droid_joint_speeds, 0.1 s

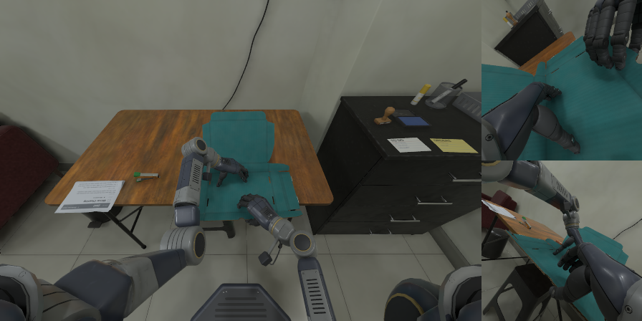R joints 21 -23 -22 109 59 -43 -67, 395 -12 39, 38 46 -80, 68 45 58, 43, tips 16 13 125, 21 70 125, 4 71 125, -13 71 121, -28 73 109. L joints -19 40 23 61 24 -91 -76, 544 36 16, -2 -4 -100, -21 98 -3, 96, tips 16 14 122, 21 -105 124, 3 -109 124, -13 -107 121, -28 -105 102. Torso joints 528. Base. Head 0 48. Camera 106 -1 638, 67 0 -74, 0 -100 0

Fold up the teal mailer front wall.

[0.06, 0.48, -0.32, 0.02, -0.81, -0.27, 1.01, 0.71, 0.001, 0.022, -0.005, 0.000, 0.000, 0.000, 0.000, 0.000, 0.000, 0.000, 0.000, 0.000, 0.000, 0.000, 0.000, -0.01, -0.02, 0.00, 0.03, 0.00, -0.01, 0.00, 0.05, 0.000, 0.000, 0.000, 0.000, 0.000, 0.000, 0.003, 0.010, 0.003, 0.000, 0.000, 0.000, 0.000, 0.000, 0.000, 0.000, 0.000, 0.000, 0.00, 0.00, 0.00]
